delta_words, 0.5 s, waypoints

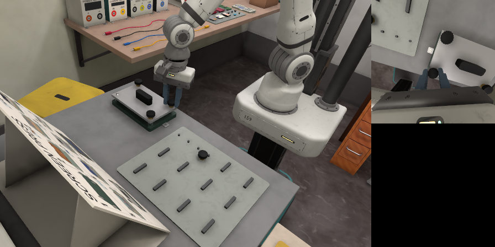R 8 484 690, -1 100 0, -95 -1 31, 25. Camera 544, 7 63 77, 99 -11 0

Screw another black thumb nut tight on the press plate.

R right 0 cw 40 close 8
